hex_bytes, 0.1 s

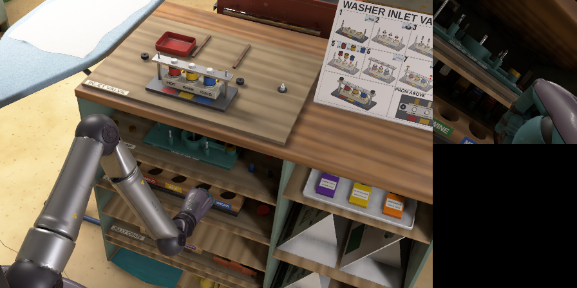R -11 1216 1051, 26 76 60, 30 -65 70, 0, tips 21 44 80, 17 48 125, 7 44 75, -10 40 66, -22 39 60. Base. Camera 1856, 2 68 73, 100 -3 0

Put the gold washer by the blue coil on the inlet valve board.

7FC7BA850800800800FFF800800800800800800800800800800800800800800800800800800
